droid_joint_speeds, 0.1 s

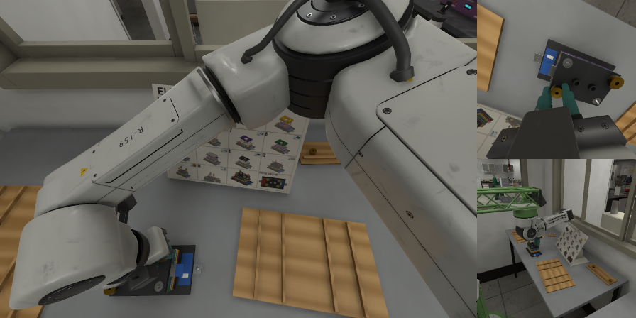R joints -13 95 -110 107 -90 70 86, 510 370 102, 0 0 -100, -55 84 0, 24. Torso joints 469. Base. Camera 511 197 525, 52 2 -85, 3 -100 0

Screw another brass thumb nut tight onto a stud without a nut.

[-0.02, 0.00, 0.00, 0.01, -0.03, 0.01, 2.20, 1.00, 0.000, 0.000, 0.000, 0.00]
